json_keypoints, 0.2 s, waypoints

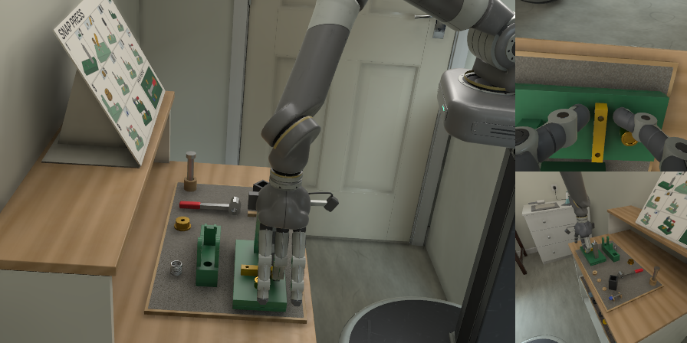R 470 448 822, 0 3 -100, -19 98 3, 25, tips 0 -25 176, 30 109 169, 0 24 178, -30 108 170. Camera 389 1464 1546, 11 -88 -46, -98 -17 7
{"arm": {"points": [469.8, 444.4, 941.8, 473.9, 425.5, 821.3, 465.4, 469.7, 822.5], "thumb": [0.0, -24.7, 175.8], "index": [30.3, 108.9, 169.3], "middle": [0.0, 23.6, 178.1], "ring": [-30.3, 108.1, 169.5]}}

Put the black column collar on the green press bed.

{"arm": {"points": [470.2, 443.8, 960.6, 473.7, 413.7, 839.6, 463.8, 480.8, 841.7], "thumb": [0.0, -36.6, 175.3], "index": [30.3, 121.2, 160.2], "middle": [0.0, 34.7, 178.0], "ring": [-30.3, 122.1, 158.5]}}
